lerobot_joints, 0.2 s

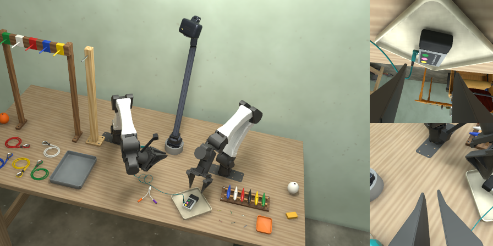R joints 34 23 89 78 32 74, 250 27 188, -54 66 -52, 74 67 8, 16. L joints 26 -35 147 28 98 12, 285 210 70, 63 -14 -76, 19 98 -2, 58. Camera 1550 431 1502, -75 -19 -63, -31 94 9
{"right_j1.pos": 33.7, "right_j2.pos": 23.1, "right_j3.pos": 88.8, "right_j4.pos": 77.7, "right_j5.pos": 31.6, "right_j6.pos": 73.6, "right_grip.pos": 21, "left_j1.pos": 25.7, "left_j2.pos": -34.6, "left_j3.pos": 146.8, "left_j4.pos": 28.3, "left_j5.pos": 98.4, "left_j6.pos": 11.9, "left_grip.pos": 78}

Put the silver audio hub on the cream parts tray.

{"right_j1.pos": 33.7, "right_j2.pos": 23.1, "right_j3.pos": 88.8, "right_j4.pos": 77.7, "right_j5.pos": 31.6, "right_j6.pos": 73.6, "right_grip.pos": 21, "left_j1.pos": 26.0, "left_j2.pos": -36.9, "left_j3.pos": 142.2, "left_j4.pos": 35.0, "left_j5.pos": 98.6, "left_j6.pos": 12.1, "left_grip.pos": 77}
